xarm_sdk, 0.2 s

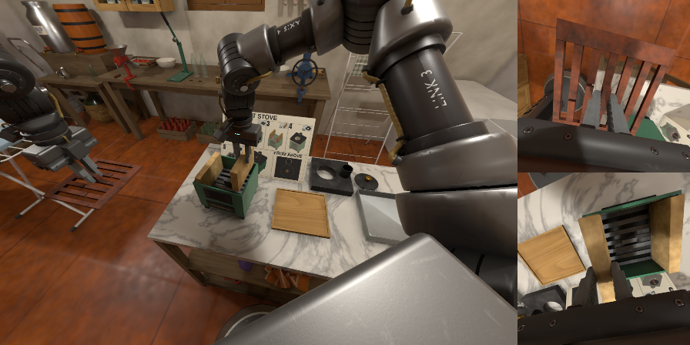R 542 -147 261, 0 1 -100, 65 76 0, 24. L 593 264 292, 0 0 -100, 82 -58 0, 12. Base. Head -23 46. Camera 126 -30 635, 64 -27 -72, -38 -92 0
right.set_servo_cartesian([542.1, -146.7, 261.0, 179.8, -0.4, 139.1])
right.set_gripper_position(183)
left.set_servo_cartesian([593.4, 264.2, 292.2, -179.8, 0.1, 54.6])
left.set_gripper_position(91)
base.move(0.0, 0.0, 0.0)
head.move(-22.5, 45.9)

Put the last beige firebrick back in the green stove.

right.set_servo_cartesian([541.0, -147.7, 249.6, 179.8, -0.9, 139.2])
right.set_gripper_position(0)
left.set_servo_cartesian([592.3, 263.6, 295.3, -179.8, 0.0, 54.6])
left.set_gripper_position(0)
base.move(-0.1, 0.0, 0.0)
head.move(-22.4, 45.9)
